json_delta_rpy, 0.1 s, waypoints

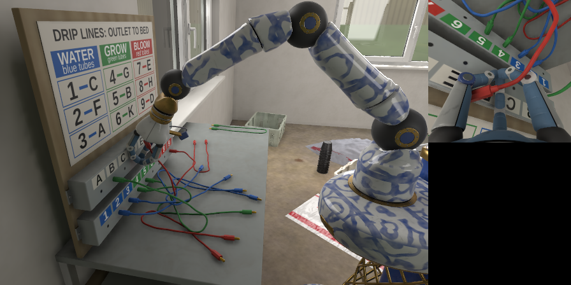R 694 -192 169, 45 -18 -88, 31 95 -3, 0, tips 0 -8 143, 7 -1 142, -3 2 142. Base. Camera 608 530 529, -16 -90 -40, -98 18 0

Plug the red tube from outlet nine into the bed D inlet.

{"arm": {"position": {"x": -4.8, "y": 0.9, "z": 1.7}, "rotation": {"roll": 0.6, "pitch": 0.4, "yaw": -0.5}, "grip": 0.09, "thumb": {"thumb_x": 0.0, "thumb_y": 15.1, "thumb_z": -10.0}, "index": {"index_x": -22.2, "index_y": -8.1, "index_z": -15.4}, "middle": {"middle_x": 17.0, "middle_y": -11.1, "middle_z": -14.2}}, "base": {"forward": 0.0, "left": 0.7, "turn_left": 0.0}}
